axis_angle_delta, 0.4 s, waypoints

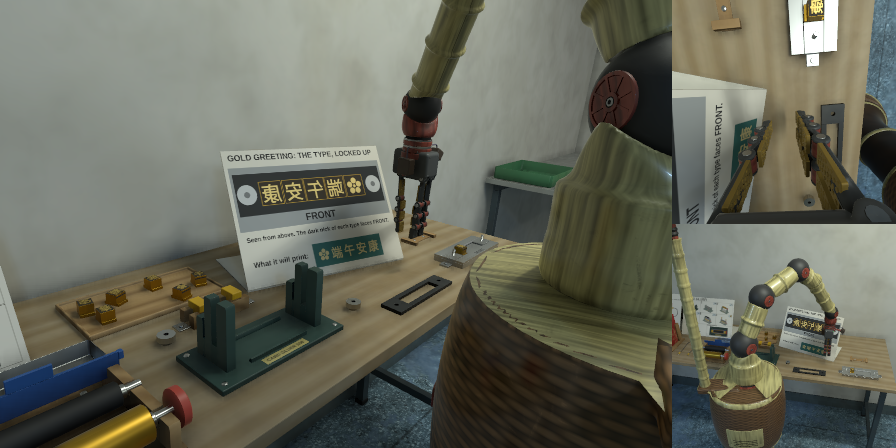R 420 -467 907, 0 0 -100, -97 26 0, 34. Base. Camera 95 528 1229, 44 -85 -30, -88 -48 6

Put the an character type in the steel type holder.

position: 7.6 12.7 0.9; rotation: 0.34 -0.13 -0.93 1.2
base: 0.0 0.0 0.0
